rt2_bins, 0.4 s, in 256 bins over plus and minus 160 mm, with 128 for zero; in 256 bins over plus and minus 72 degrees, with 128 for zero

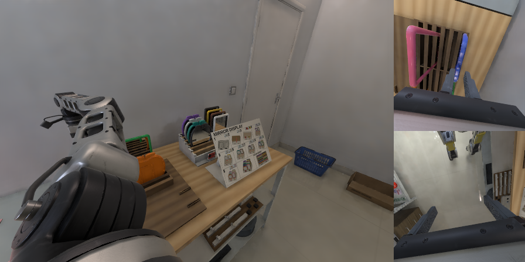R 323 -109 405, 0 0 -100, 0 100 0, 110. L -26 784 246, 0 0 -100, 0 100 0, 22. Base. Head 55 25. Camera 93 76 563, 52 74 -42, 82 -57 0

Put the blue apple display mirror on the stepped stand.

0 128 128 128 128 128 128 0 128 128 92 128 128 128 204 128 128 128 128 128
